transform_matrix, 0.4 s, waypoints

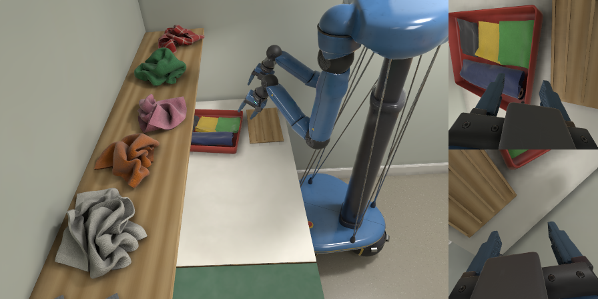R 498 -166 906, 40 0 -91, 91 0 40, 79. L 473 56 895, 53 0 -85, -84 -14 -52, 60. Base. Camera -33 1249 1855, 35 -65 -68, -91 -41 -8
right matrix: 0.002 0.915 0.404 0.498 1.000 -0.002 0.000 -0.166 0.001 0.404 -0.915 0.906; gripper: 0.079
left matrix: 0.115 -0.842 0.528 0.473 -0.991 -0.137 -0.004 0.056 0.075 -0.523 -0.849 0.895; gripper: 0.060
base: 0.000 0.000 0.000

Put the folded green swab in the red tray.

right matrix: 0.002 0.908 0.419 0.456 1.000 -0.003 0.001 -0.167 0.003 0.419 -0.908 0.916; gripper: 0.089
left matrix: 0.076 -0.868 0.491 0.427 -0.996 -0.092 -0.009 0.096 0.053 -0.488 -0.871 0.910; gripper: 0.074
